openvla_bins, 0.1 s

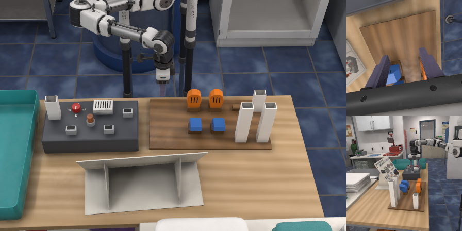R -42 -107 1866, -3 66 75, -4 -75 66, 54. Base. Camera 1541, 3 -65 -76

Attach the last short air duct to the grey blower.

147 128 132 128 128 128 126 128 128 128
